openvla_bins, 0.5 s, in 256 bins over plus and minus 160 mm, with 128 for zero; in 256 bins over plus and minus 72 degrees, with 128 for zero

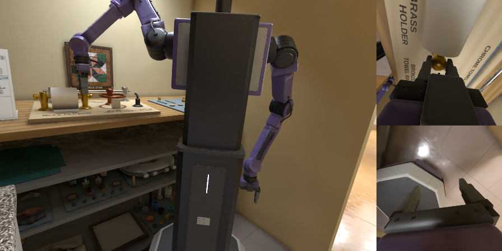R 322 410 1091, -7 96 27, 99 9 -7, 94. L -499 -167 936, -7 96 26, -60 -25 76, 37. Base. Camera 1082, 7 -96 -27

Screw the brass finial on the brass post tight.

128 128 128 128 128 128 255 128 128 128 127 150 134 141 128 128 128
